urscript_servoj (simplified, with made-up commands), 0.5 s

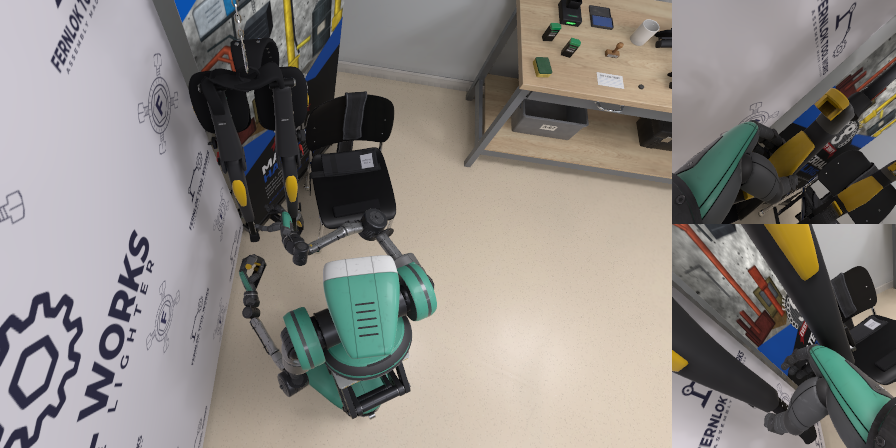R joints 96 -2 -69 105 14 -103 152, 538 181 1029, 61 69 -39, 71 -69 -14, 68, tips 15 5 124, 21 88 126, 4 88 125, -13 89 122, -27 90 109. L joints -10 11 14 103 129 -31 -29, 498 255 687, 58 -81 -2, -81 -58 -8, 30, tips 16 -25 124, 21 -70 125, 5 -70 125, -13 -69 122, -28 -67 109. Torso joints 123. Base. Camera -19 242 2409, 30 -20 -93, -39 -92 7
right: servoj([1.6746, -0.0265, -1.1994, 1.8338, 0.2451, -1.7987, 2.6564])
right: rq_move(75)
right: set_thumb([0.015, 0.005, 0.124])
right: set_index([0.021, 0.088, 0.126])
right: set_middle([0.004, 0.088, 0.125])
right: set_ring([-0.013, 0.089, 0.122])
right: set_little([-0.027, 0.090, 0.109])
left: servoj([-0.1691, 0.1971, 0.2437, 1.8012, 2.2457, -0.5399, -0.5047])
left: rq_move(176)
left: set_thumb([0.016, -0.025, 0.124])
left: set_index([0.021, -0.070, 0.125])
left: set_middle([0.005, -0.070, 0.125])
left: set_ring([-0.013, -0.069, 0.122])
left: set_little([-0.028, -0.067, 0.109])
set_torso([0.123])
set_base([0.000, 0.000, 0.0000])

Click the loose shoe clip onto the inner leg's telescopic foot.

right: servoj([1.8085, -0.0967, -1.3449, 1.6196, 0.3388, -1.6843, 2.8037])
right: set_index([0.021, 0.088, 0.125])
right: set_little([-0.028, 0.091, 0.109])
left: servoj([-0.1699, 0.1974, 0.2431, 1.8017, 2.2449, -0.5389, -0.5047])
left: rq_move(215)
left: set_thumb([0.016, -0.062, 0.108])
left: set_index([0.020, -0.048, 0.118])
left: set_middle([0.004, -0.058, 0.121])
left: set_ring([-0.013, -0.063, 0.120])
left: set_little([-0.027, -0.066, 0.109])
